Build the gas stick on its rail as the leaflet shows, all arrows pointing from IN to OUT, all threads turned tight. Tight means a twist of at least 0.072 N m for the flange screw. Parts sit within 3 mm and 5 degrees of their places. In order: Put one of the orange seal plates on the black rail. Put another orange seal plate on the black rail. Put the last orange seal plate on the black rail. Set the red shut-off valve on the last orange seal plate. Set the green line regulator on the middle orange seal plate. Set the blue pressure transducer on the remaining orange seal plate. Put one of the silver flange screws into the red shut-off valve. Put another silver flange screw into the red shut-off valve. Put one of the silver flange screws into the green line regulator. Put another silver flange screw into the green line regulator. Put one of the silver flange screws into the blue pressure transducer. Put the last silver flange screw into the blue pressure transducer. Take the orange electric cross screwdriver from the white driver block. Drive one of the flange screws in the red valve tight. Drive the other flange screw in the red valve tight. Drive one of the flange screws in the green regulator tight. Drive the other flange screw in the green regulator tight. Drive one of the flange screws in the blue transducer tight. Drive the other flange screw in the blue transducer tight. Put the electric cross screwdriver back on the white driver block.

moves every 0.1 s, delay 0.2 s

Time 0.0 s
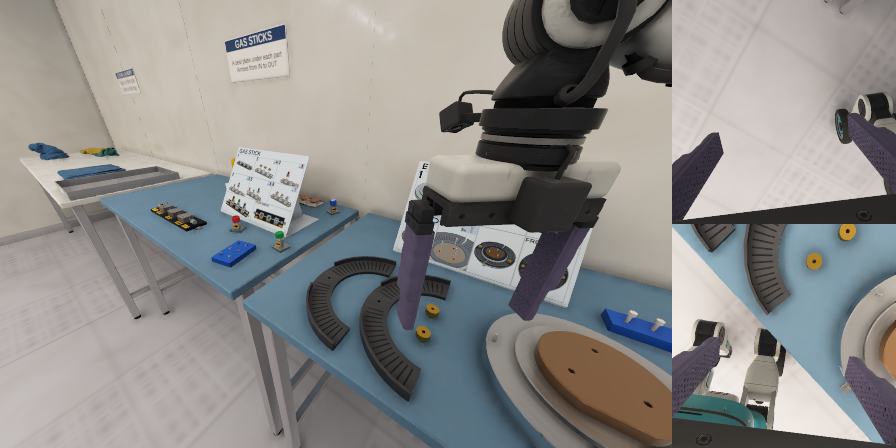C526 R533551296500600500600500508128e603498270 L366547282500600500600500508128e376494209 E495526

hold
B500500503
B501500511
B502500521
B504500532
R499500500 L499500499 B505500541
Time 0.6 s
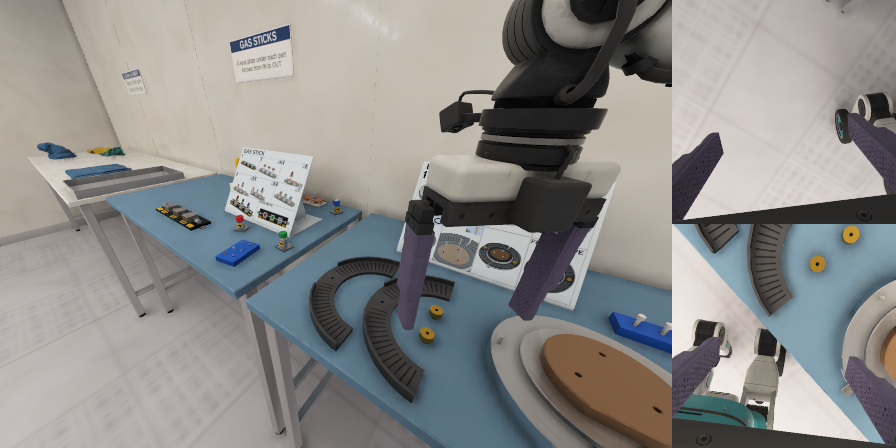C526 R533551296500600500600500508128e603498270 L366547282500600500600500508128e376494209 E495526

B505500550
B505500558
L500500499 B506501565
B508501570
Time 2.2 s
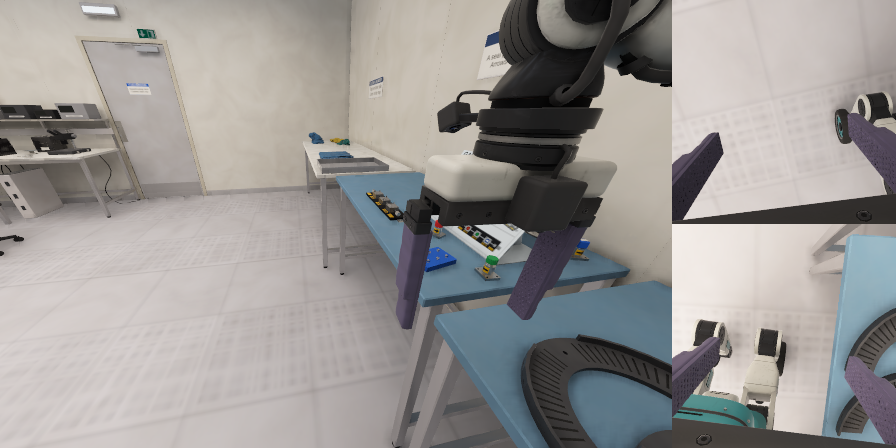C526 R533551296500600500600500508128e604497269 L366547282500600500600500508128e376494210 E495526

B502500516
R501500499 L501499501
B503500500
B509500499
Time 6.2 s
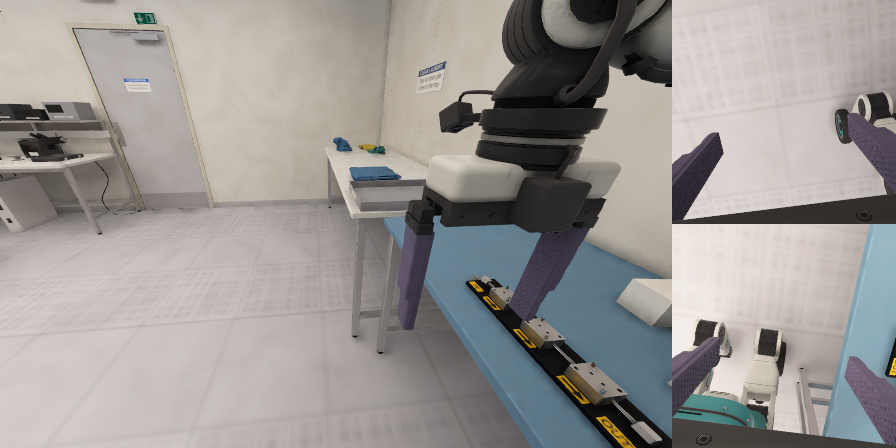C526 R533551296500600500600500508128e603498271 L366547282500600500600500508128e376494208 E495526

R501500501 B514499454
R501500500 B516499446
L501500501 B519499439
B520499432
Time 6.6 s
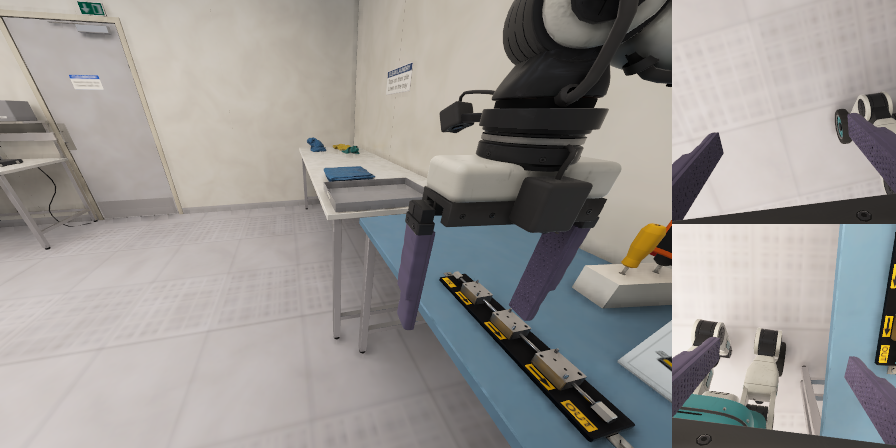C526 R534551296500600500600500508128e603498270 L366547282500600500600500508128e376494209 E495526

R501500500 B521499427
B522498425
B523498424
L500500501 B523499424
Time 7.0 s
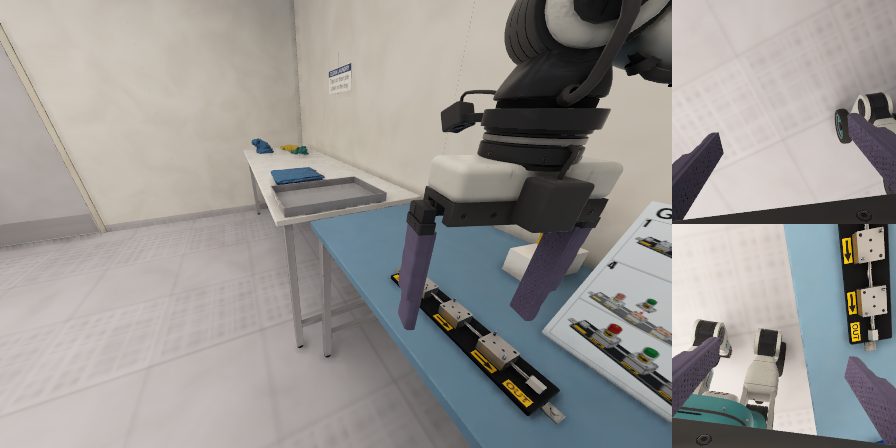C526 R534551296500600500600500508128e603498270 L366547282500600500600500508128e376494209 E495526

B522499426
B521498430
B519498435
R500500500 B517499442
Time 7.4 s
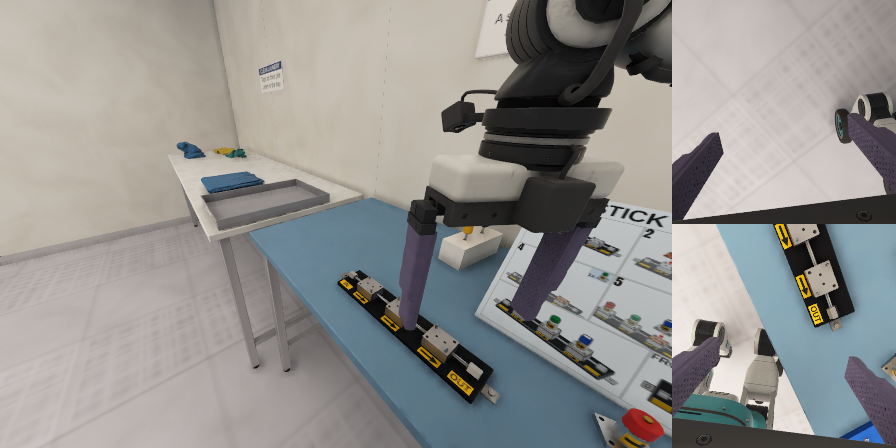C526 R534551296500600500600500508128e602498272 L366547282500600500600500508128e376493205 E495526

B515500450
L499500499 B512500459
B509500469
L500500498 B506500480
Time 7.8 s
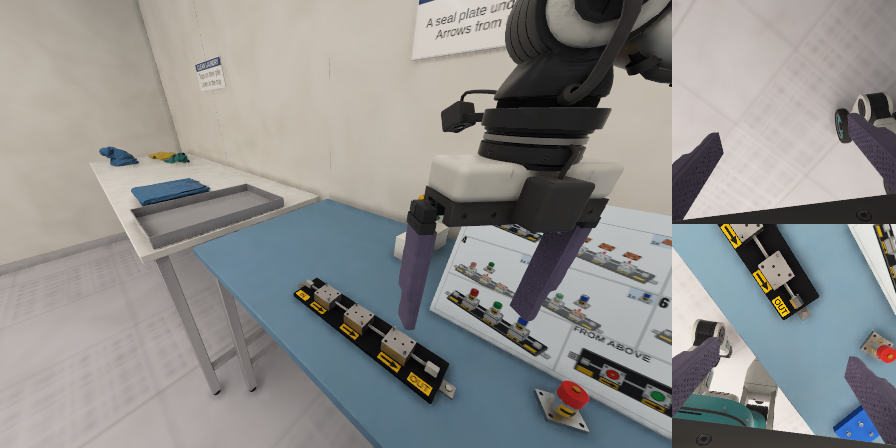C526 R534551296499600500600501508128e603498270 L366547282500600500600500508128e376493209 E495526

R499500500 B503500491
L499500499
hold
hold
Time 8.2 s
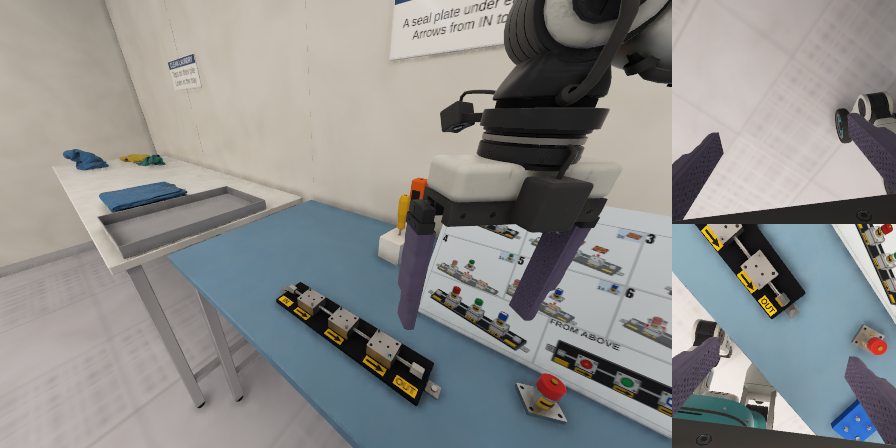C526 R534551296500600500600500508128e603498270 L366547282500600500600500508128e376494209 E495526

hold
E499500
E486506
E459517
E426531
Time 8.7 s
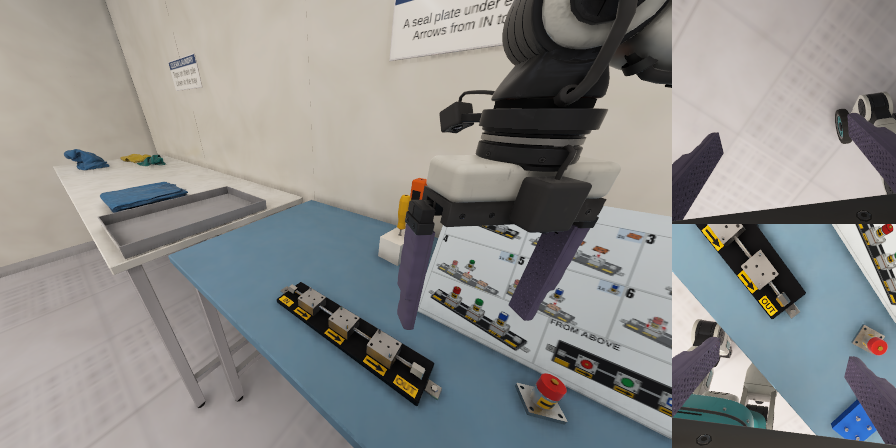C526 R533551296500600500600500508128e603498271 L366547281500600500600500508128e376494208 E494526

E400541
E391545
E402541
E431529
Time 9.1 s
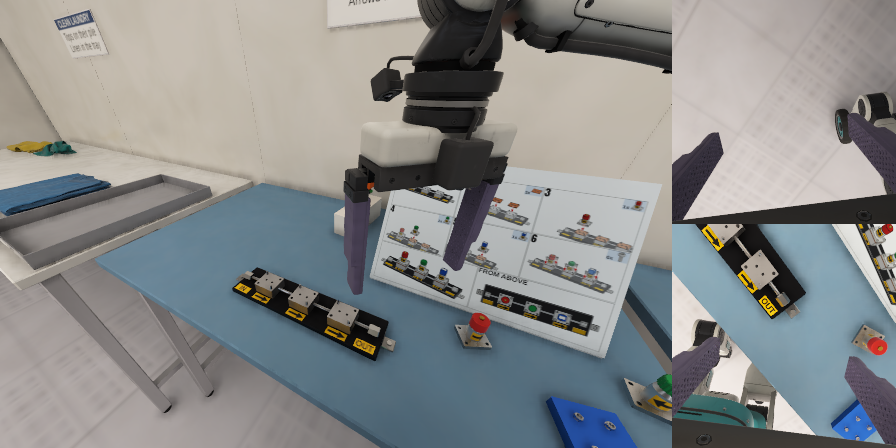C534 R510548305500600500592500539128e584495303 L355544239500600500592500539128e388491173 E476534

hold
hold
hold
hold
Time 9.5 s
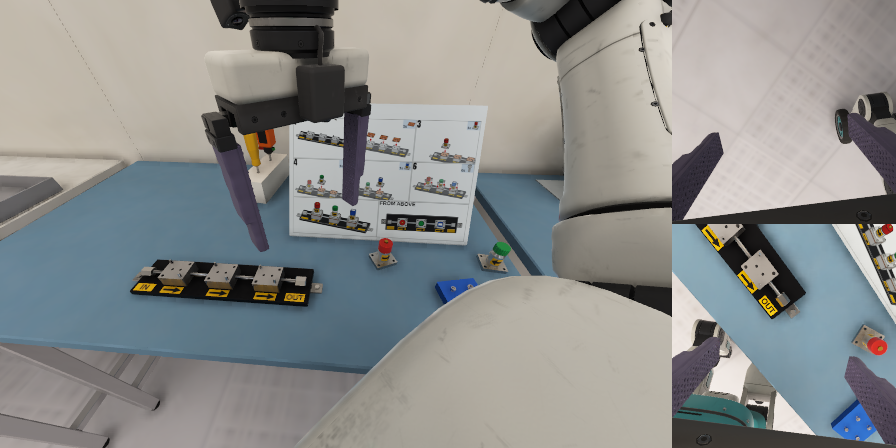C541 R487545307500600500576500564128e558492327 L359542198500600500576500565128e409488145 E459541

hold
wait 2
R500498500 L500498500
R500493500e500493500 L500493500e500493500
R500486500e500485500 L500486500e500485500
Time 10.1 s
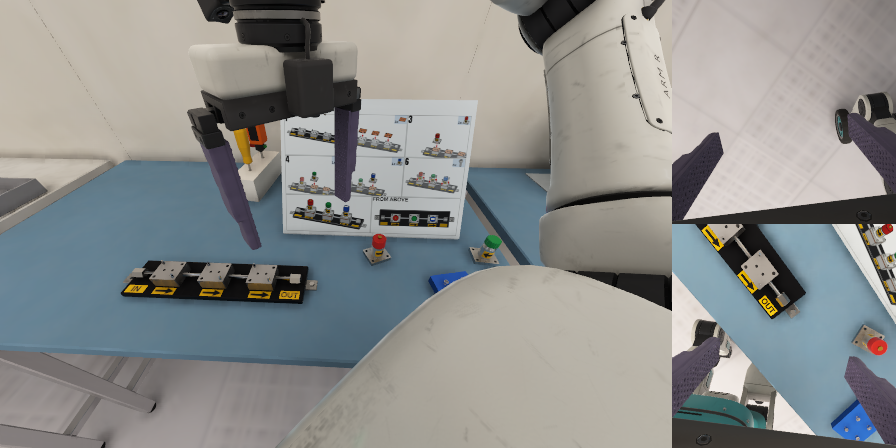C541 R486545307500600500576500565128e557492327 L359541198500600500576500565128e410488145 E459541

R500480500e500480500 L500480500e500480500
R500475500e500479499 L500475500e500478501
R500475500e500479499 L500475500e500478501
R500479500e500480500 L500479500e500480500
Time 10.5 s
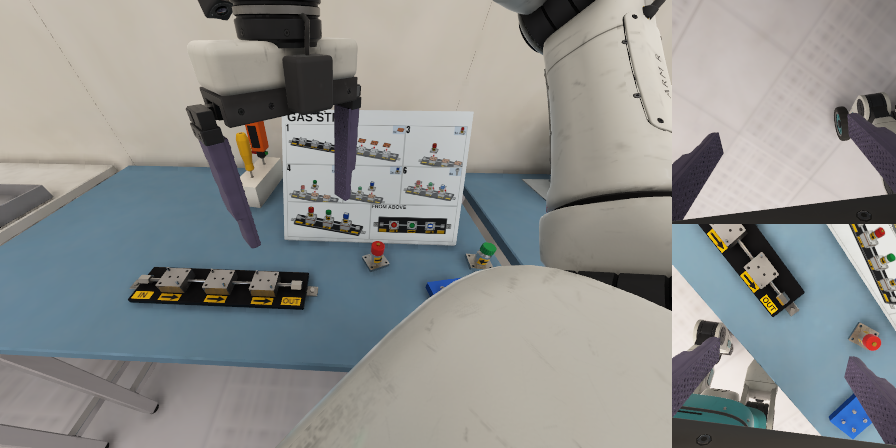C541 R486544307500600500576500565128e557492327 L359540198500600500576500565128e410488145 E459541

R500481500e500480500 L500481500e500480500
R500480500e500480500 L500480500e500480500
R500480500e500480500 L500480500e500480500
R500481500e500480500 L500481500e500480500
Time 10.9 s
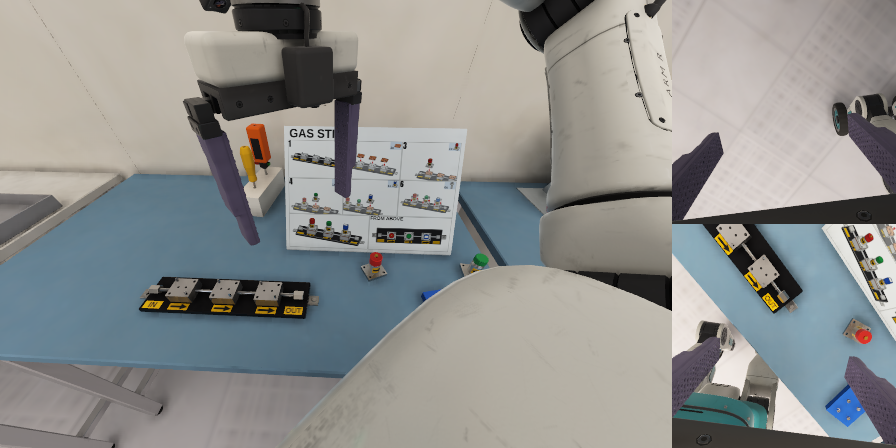C541 R486543307500600500576500565128e557493327 L359540198500600500576500565128e410489145 E459541

R500482500e500480500 L500481500e500480500
R500480500e500480500 L500480500e500480500
R500480500e500480500 L500480500e500481500
R500483500e500482501 L500483500e499482499
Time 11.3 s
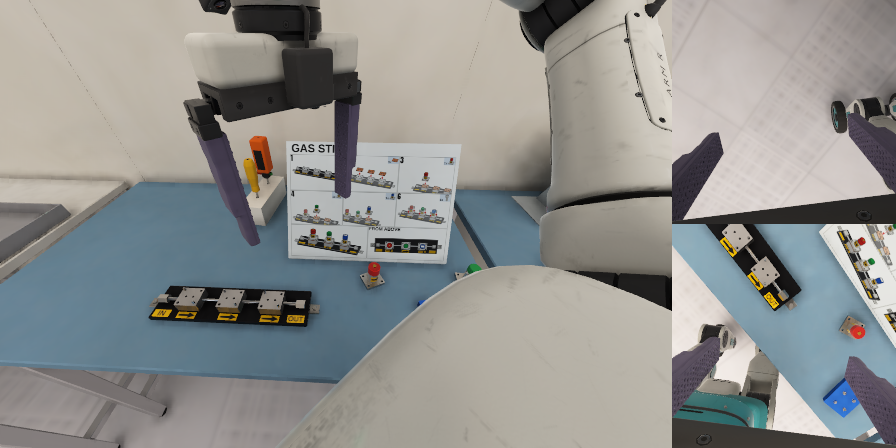C541 R486544307500600500576500565128e557491327 L359540198500600500576500565128e410487145 E459541

R500490500e500485502 L500490500e499485498
R500496500 L500496500
hold
L500500500
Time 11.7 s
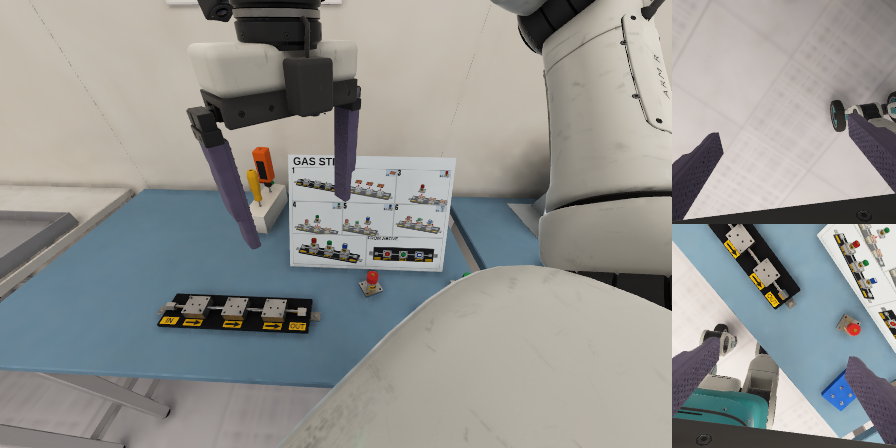C541 R486546307500600500576500565128e557492328 L359542198500600500576500565128e410488144 E459541

hold
hold
B501500501
B510500504
B522500507
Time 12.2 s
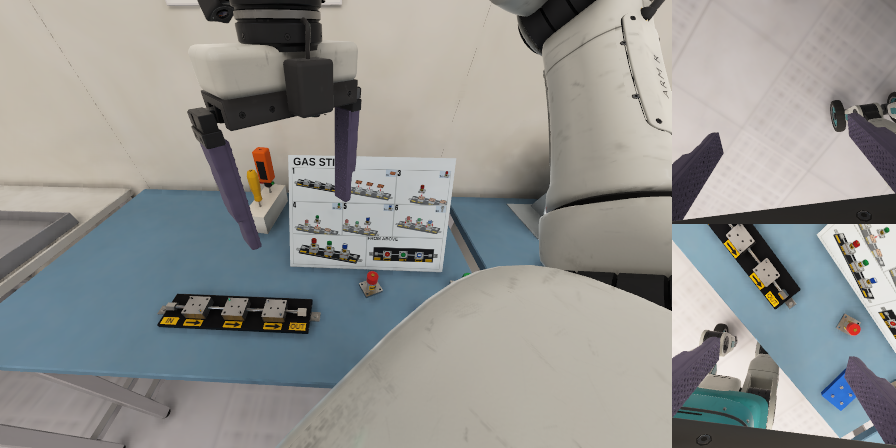C541 R486545307500600500576500565128e557492328 L359541198500600500576500565128e410488144 E459541

B529500509
B523500508
R500500500 B510500504
hold
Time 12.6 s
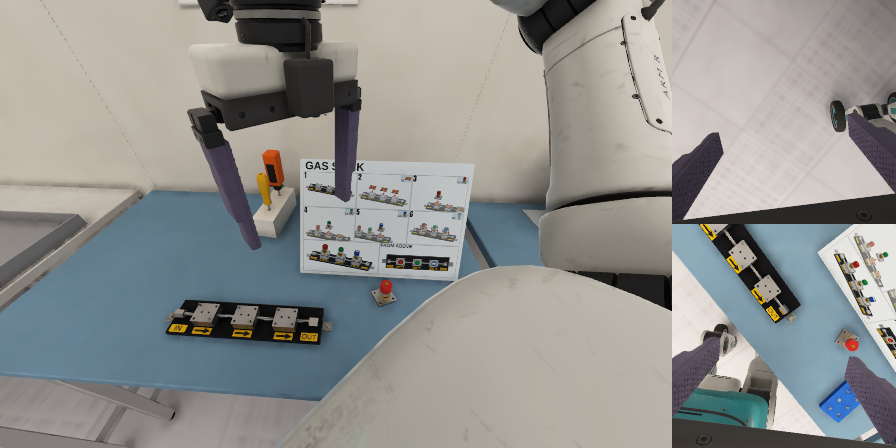C541 R486545307500600499576500565128e558492327 L359542197500600500576500565128e411488143 E459541

hold
hold
hold
hold
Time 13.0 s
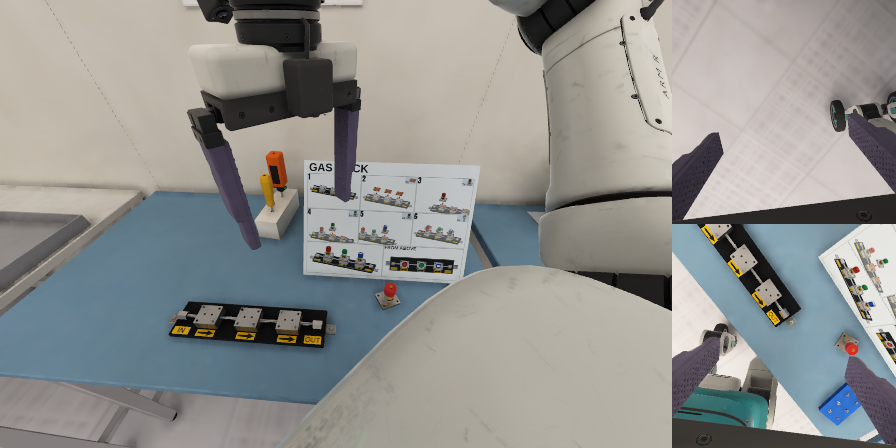C541 R486545307500600500576500565128e557492328 L359541198500600500576500565128e410488144 E459541

hold
R508500508500503500497
R516500519501506501491
R525499530501508501500
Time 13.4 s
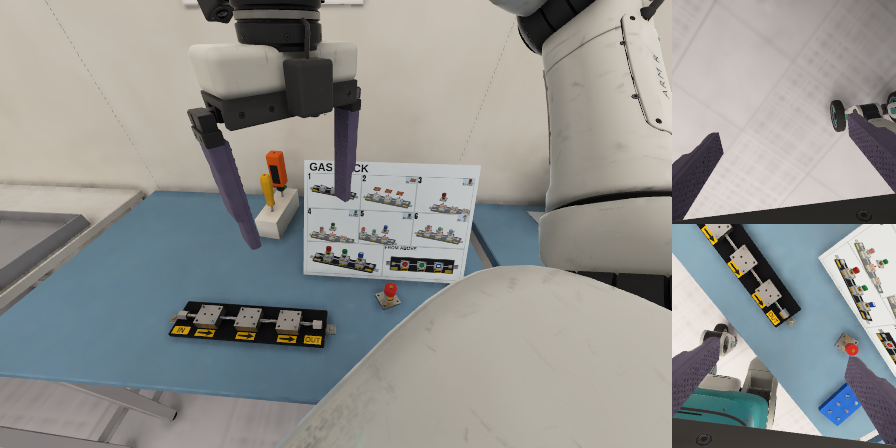C541 R488545309500600500577500563128e559493328 L359542198500600500576500565128e410488145 E459541

R531498537502510501485e533517500
R533499541502512501500e534518498
R534500542502513501494
R534501543502513500500
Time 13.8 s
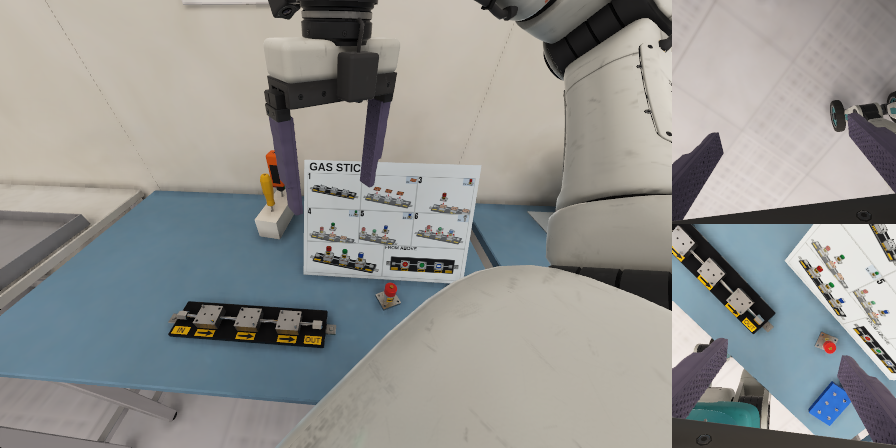C541 R500545324498600502586501551113e573501328 L359541198500600500576500565128e410488144 E459541

R534501543503512500494
R534502543503512500500
R534503543503513500494e518515495
R533503544503513500500
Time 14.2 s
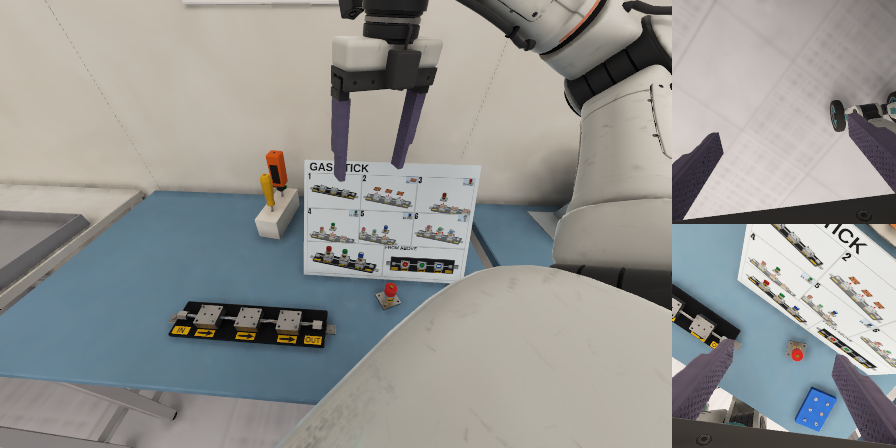C541 R516545342497600505594501534101e584511327 L359541198500600500576500565128e410488144 E459541

R532503544503512500493
R532505545503512499500
R532506545503513499494
R532506545503513500500
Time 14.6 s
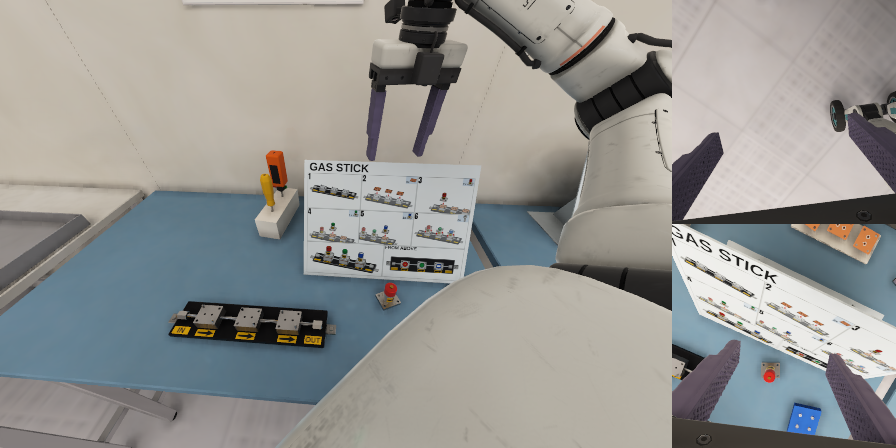C541 R530547361498600509599501515088e590517326 L359541198500600500576500565128e410488144 E459541

R531506545503512500495e503501498
R529507543503511499500e500500500
R526506539503511499500e497500502
R519505530503508499500
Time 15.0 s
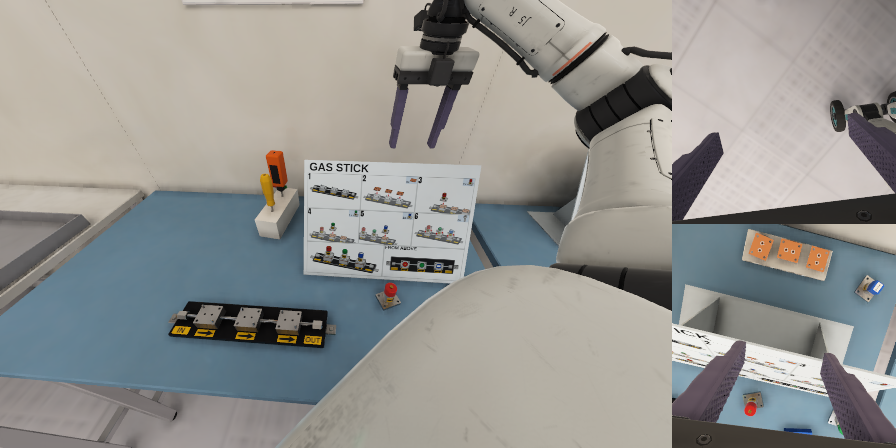C541 R544550380499599511600501497077e591519325 L359541198500600500576500565128e410488144 E459541

R512503521503505499500
R506501511
R502500504501501499497
R500499501501500500497
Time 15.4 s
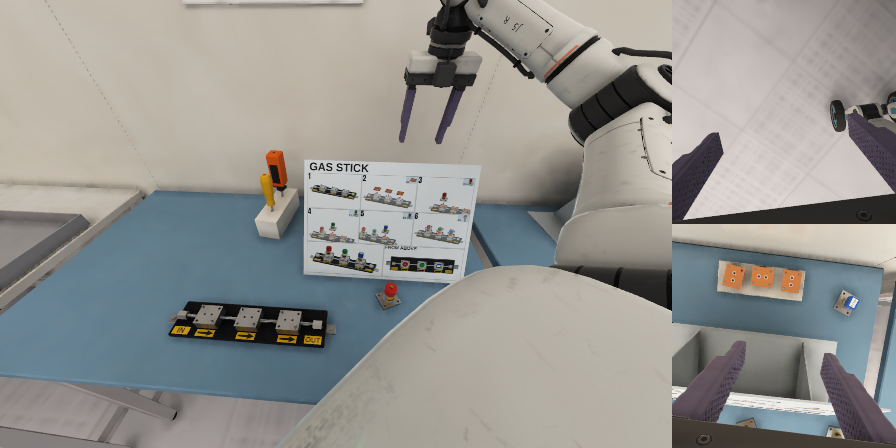C541 R551552389501599513599500488077e589519326 L359541198500600500576500565128e410488144 E459541

R499500500
R499500500500500500500
R500500500
hold
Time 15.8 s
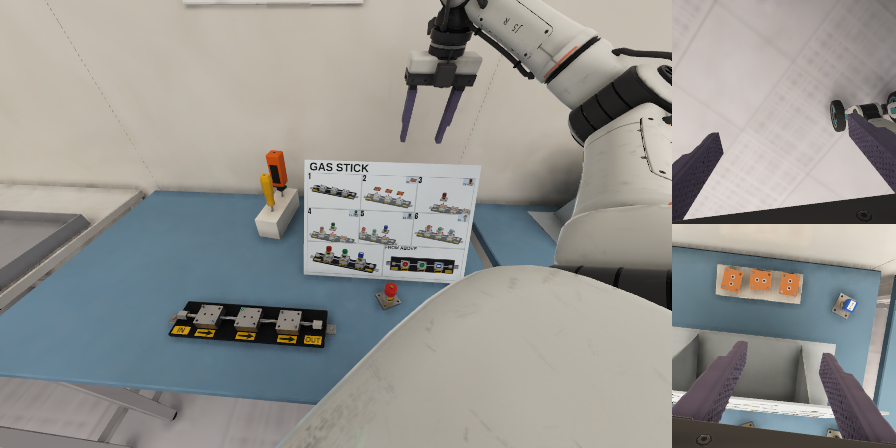C541 R551552390502599514599500488074e589519326 L359541198500600500576500565128e410488145 E459541

hold
R500508505
R501518511
R502530518
R503538523500500500477
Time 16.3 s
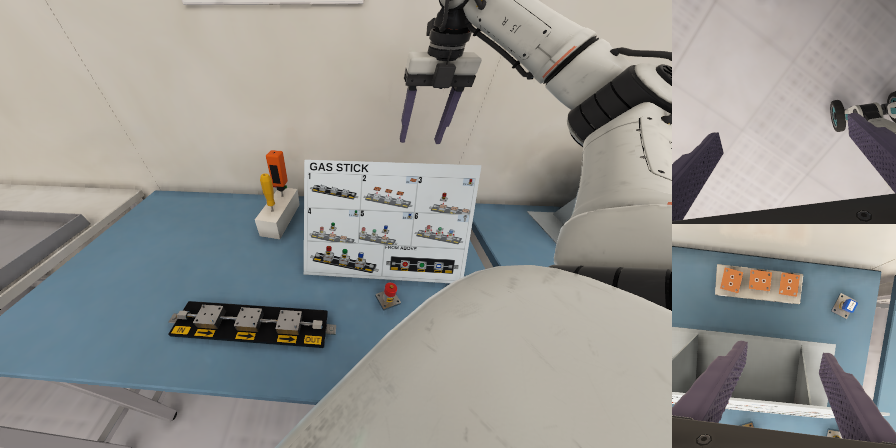C541 R551556392502599514599500488074e589520327 L359541198500600500576500565128e410488145 E459541

R504542525
R503542526
R502542526
R502542525e487502508
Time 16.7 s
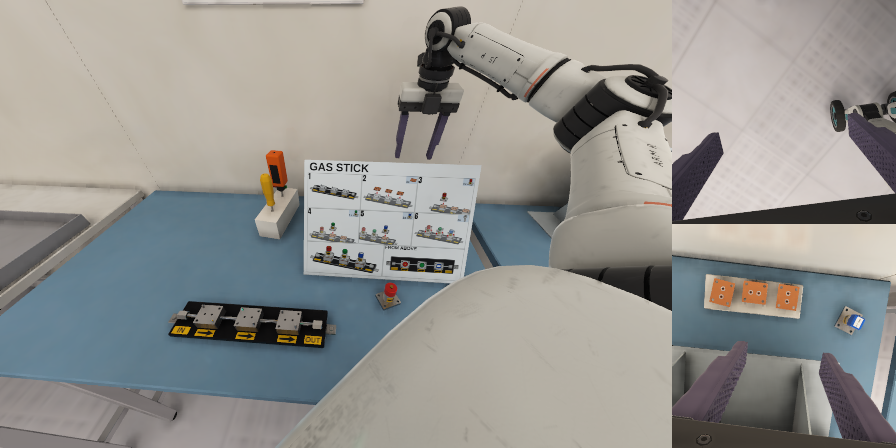C541 R552571401502599513599500488066e586523329 L359541198500600500576500565128e410488144 E459541

R503542522
R502541519
R502540515
R501538512
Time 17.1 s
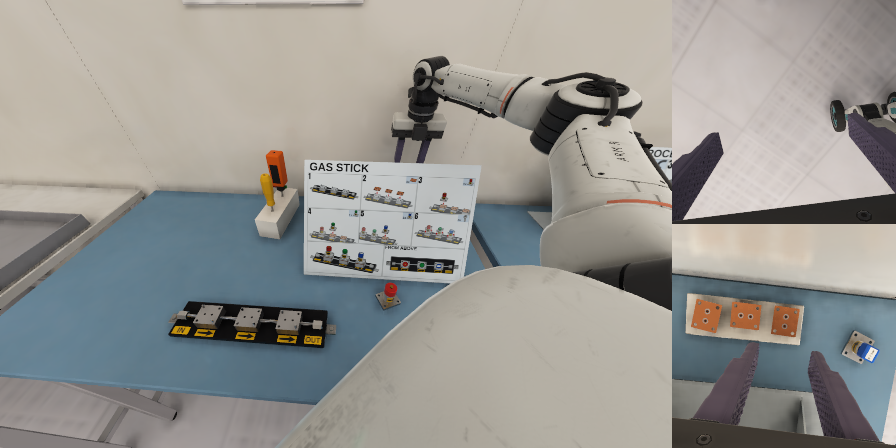C541 R554590411502599513599500488051e580525334 L359541198500600500576500565128e410488144 E459541

R501536508
R501533505
R501527502
R500519501
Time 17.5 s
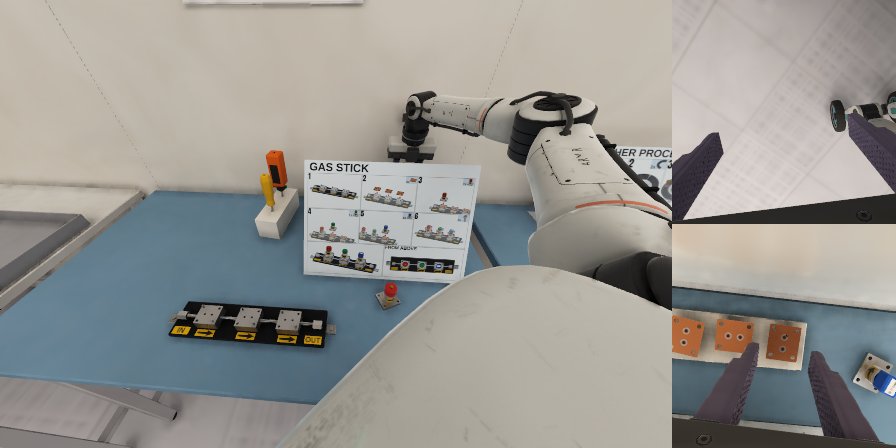C541 R554607416502599513599500488051e576530336 L359541198500600500576500565128e410488144 E459541

R500509500
R500502500
hold
hold
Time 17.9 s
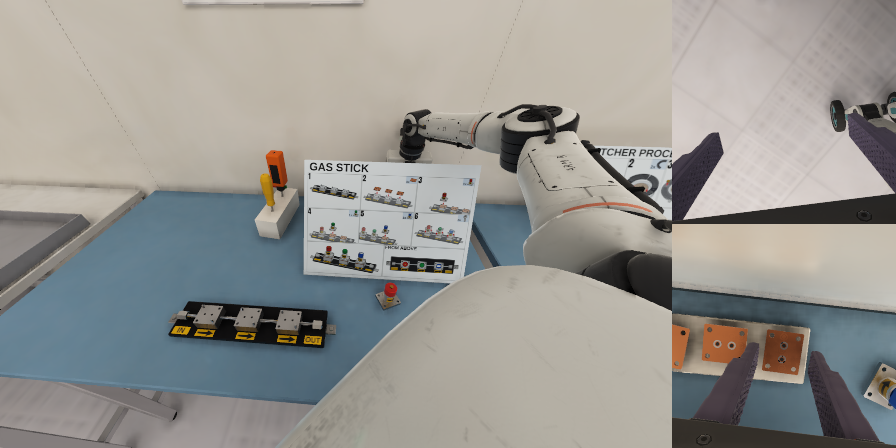C541 R555614416502599514599500488051e575532337 L359541198500600500576500565128e410488144 E459541

R500507500
R500514501
R500514501
R500510500
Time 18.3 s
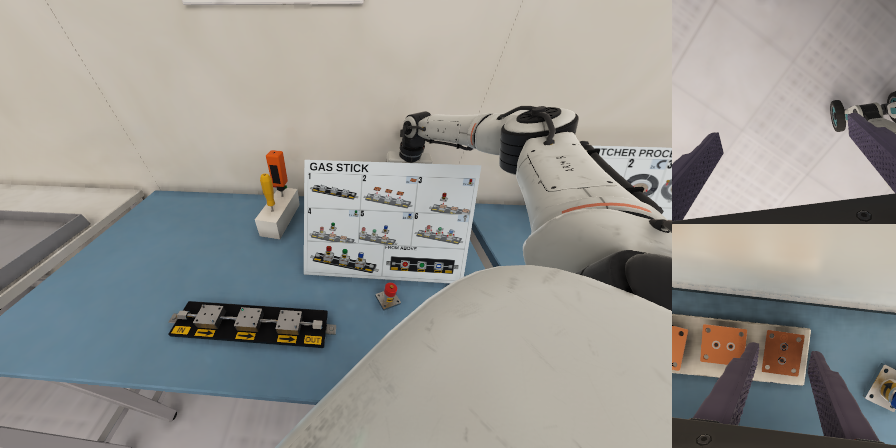C541 R555617416502599514599500488051e575533337 L359541198500600500576500565128e410488145 E459541

R500508499
R500507500
hold
R500501500
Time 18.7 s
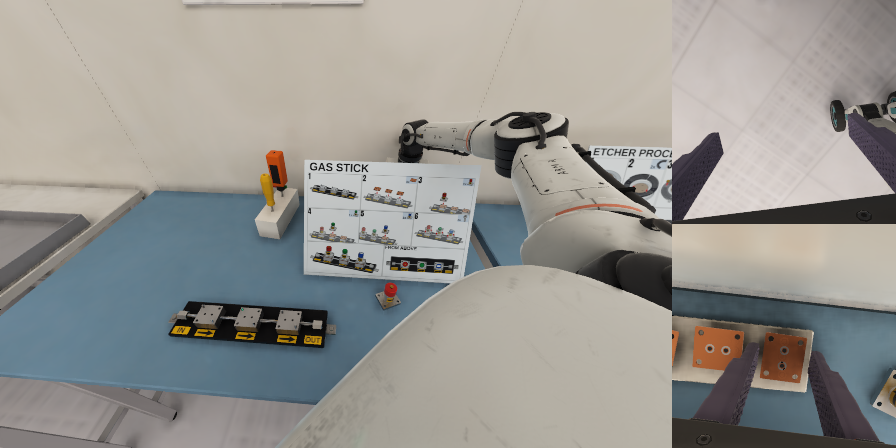C541 R554621416502599514599500488051e574535337 L359541198500600500576500565128e410488144 E459541

R500500500500500501487
hold
hold
hold
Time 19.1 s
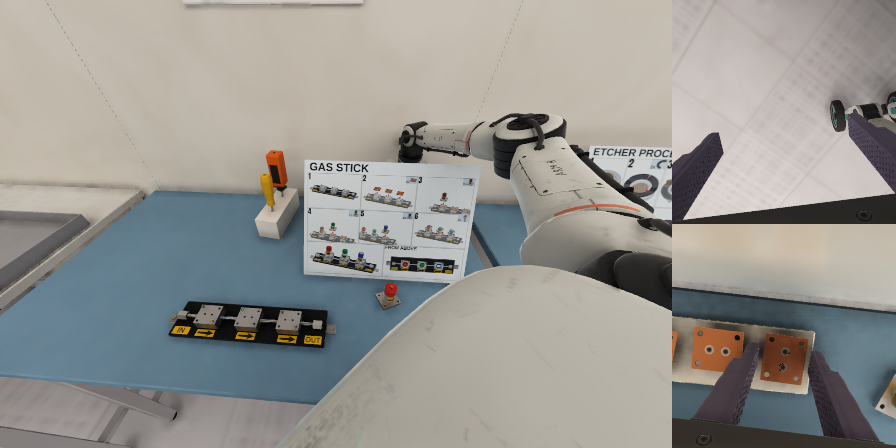C541 R554621416501599514599501488041e574535337 L359541198500600500576500565128e410488144 E459541

hold
R500500500500500499495
hold
R500500500500500500500
hold
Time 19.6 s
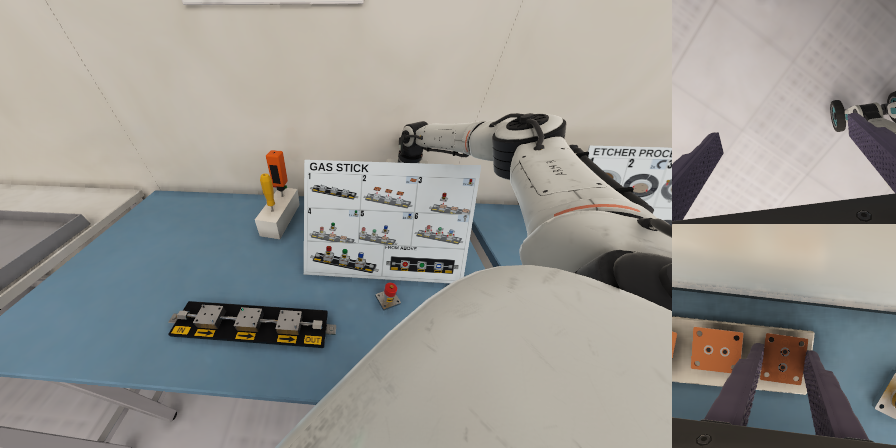C541 R554621416502599514599500488041e574535337 L359541198500600500576500565128e410488144 E459541

R500498500
R499491500
R498482500
R495473500500501500500
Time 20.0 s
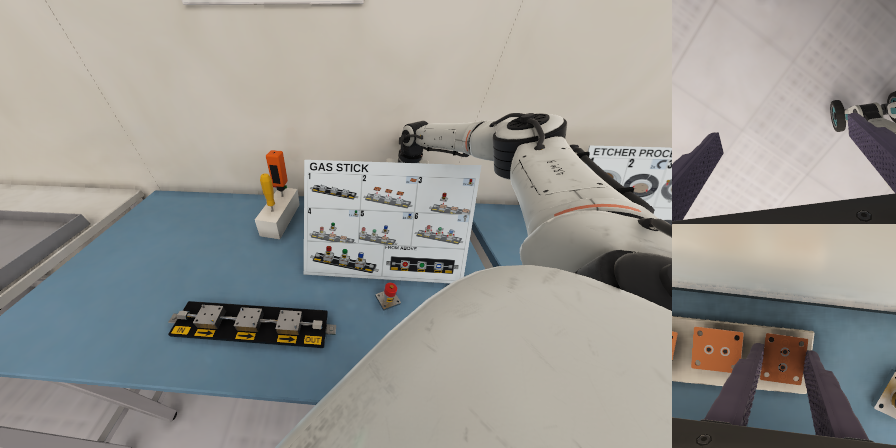C541 R554620416501599514599500488041e574534337 L359541198500600500576500565128e410488144 E459541

R491466500500502500500e499484499
R488462498500503500500
R486460495500504500500
R486459491499506500500
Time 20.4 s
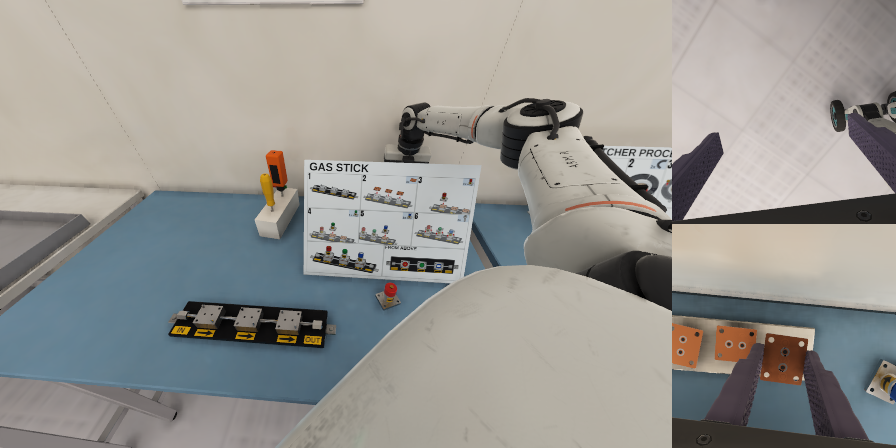C541 R551605416502599514599501485041e575528336 L359541198500600500576500565128e410488144 E459541

R486458488499508500500
R485457484500509500500
R485457481500510500500
R485457480499511500500
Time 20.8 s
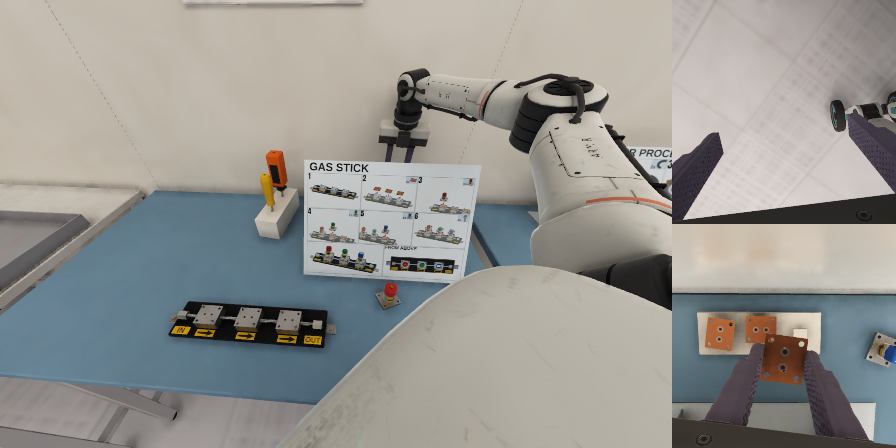C541 R544586411503599514597501474041e576522335 L359541198500600500576500565128e410488144 E459541

R484456479499512500500
R483457477499512500500
R482458476499512500500e494480496
R481461473499514500500
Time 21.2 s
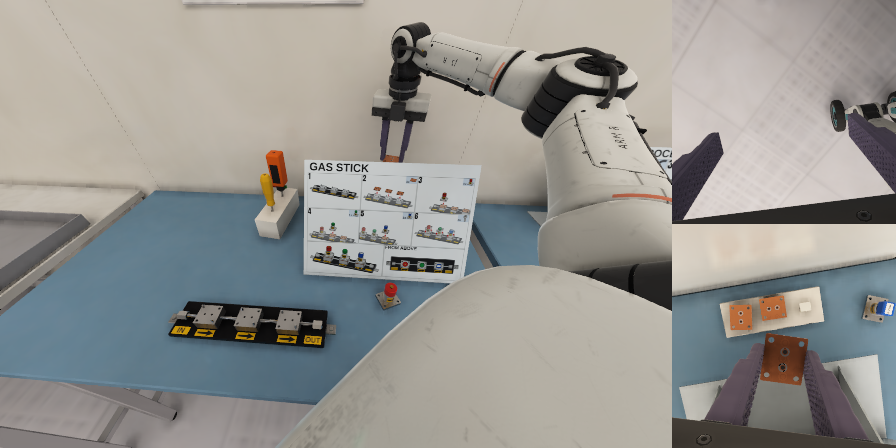C541 R537567402505599513590501457041e576516333 L359541198500600500576500565128e410488144 E459541

R479465469499515500500
R477473464500515500500
R475480460500516500500
R474491458499517500500
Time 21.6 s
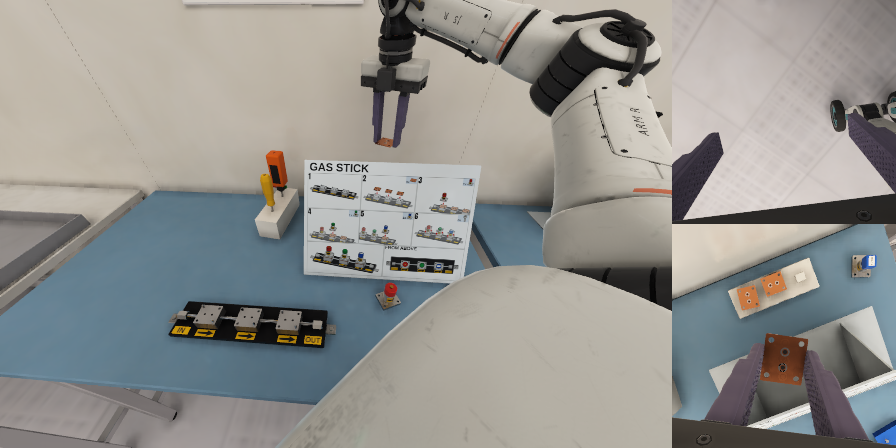C541 R528552388508599512579501438041e574508331 L359541198500600500576500565128e410488144 E459541

R474501457498517500500e496492498
R475510457499516500500e498494498
R475518457499515501500
R477524459499513501500
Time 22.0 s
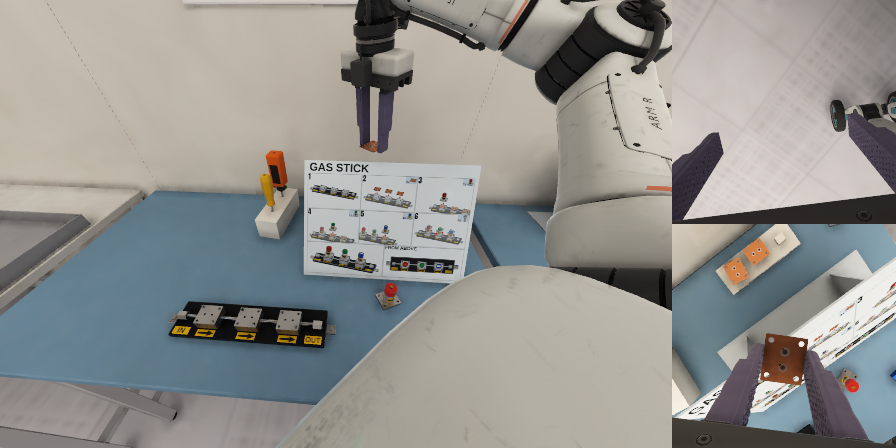C541 R516551370512599510560501420041e573505330 L359541198500600500576500565128e410488144 E459541

R478528461499512501500
R478530462499512501500
R478531461498512501500e489498503
R479531462499512501500
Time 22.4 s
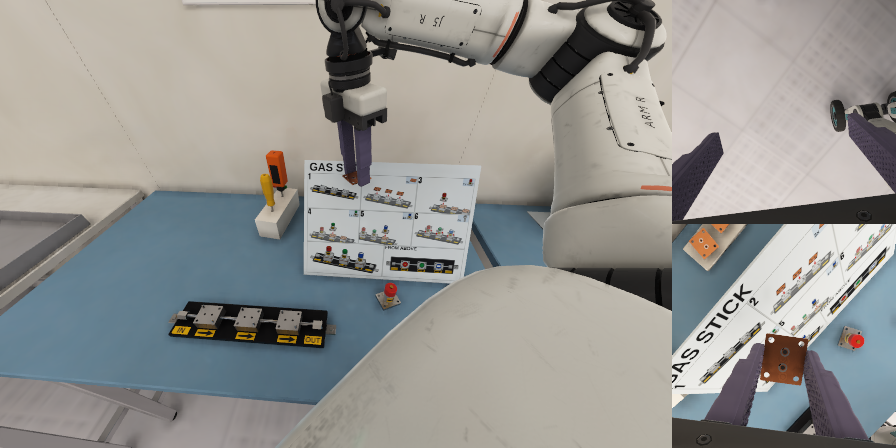C541 R507562352513599508544501410041e570506332 L359541198500600500576500565128e410488144 E459541

R479531463499512501500
R479532463499512501500
R478532463499512501500
R478532464499512501500e472497504
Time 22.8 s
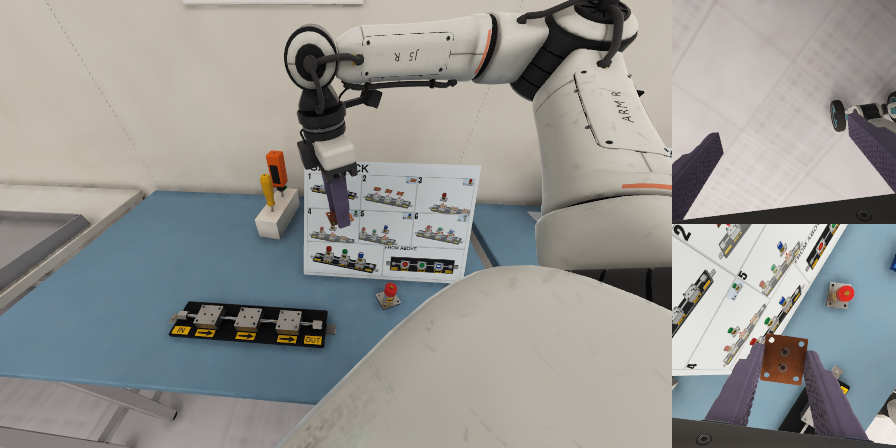C541 R497576336514599505526501404041e563505334 L359541198500600500576500565128e410488144 E459541

R479533465499512501500e469497503
R479533465500512501500
R478533466500511501500
R479531469499511501500
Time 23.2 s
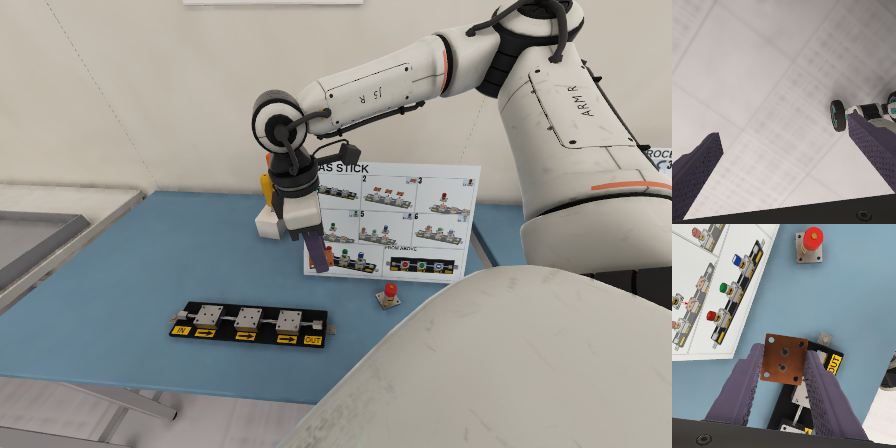C541 R488591320515599502508501400041e548504335 L359542198500600500576500565128e410488144 E459541

R482528473499510501500
R487522480500507501500
R491514487500505501500
R495507494
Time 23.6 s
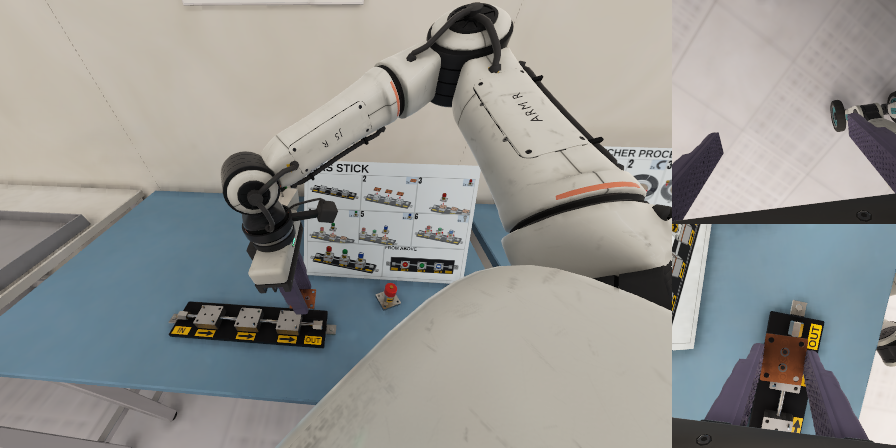C541 R479604308515599500493501400041e533507336 L359542198500600500576500565128e410488144 E459541

hold
R500500500
hold
R499500500
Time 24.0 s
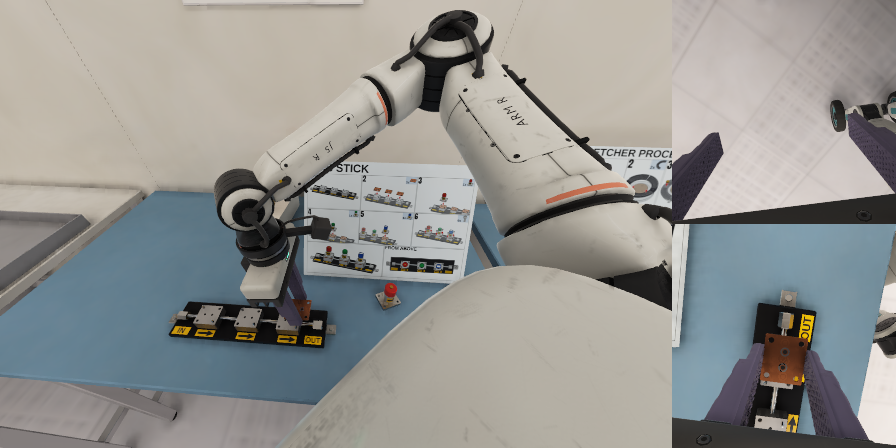C541 R478605307514599499492500400041e532507336 L359542198500600500576500565128e410488144 E459541

R493505501
R486511502
R485518502500501500500e482507498
R489521501
R494518500
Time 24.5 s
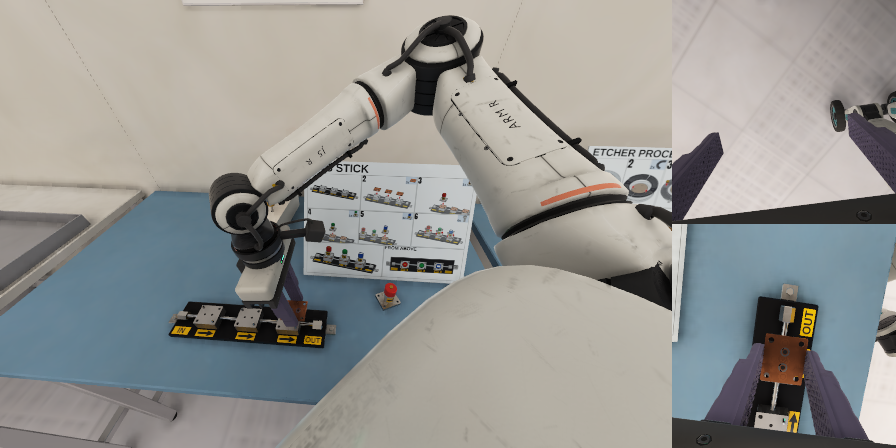C541 R474608307514599499491500400041e526510335 L359542198500600500576500565128e410488144 E459541

R498513500
R499509500
R500508500
hold
